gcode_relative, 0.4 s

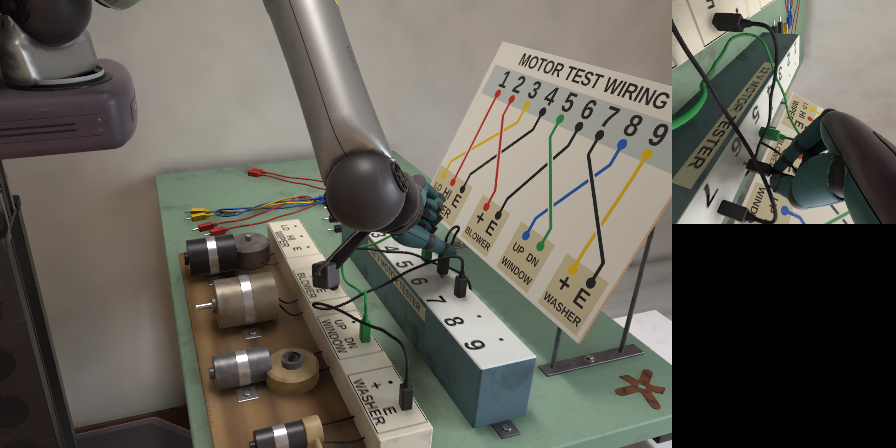R 507 -330 132, 78 -2 -62, 3 100 0, 0, tips 14 38 124, 17 54 126, 6 44 68, -10 40 60, -20 40 54. Base. Camera 148 -930 489, 30 85 -43, 94 -33 0

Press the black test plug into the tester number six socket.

G91 G1 X-0.4 Y-0.7 Z-9.2
M100 (thumb) 0.5 6.5 -2.7
M100 (index) 0.7 -6.9 -3.2
M100 (middle) 0.0 0.1 -2.8
M100 (ring) 0.1 1.0 -1.0
M100 (little) -0.8 0.9 -2.1
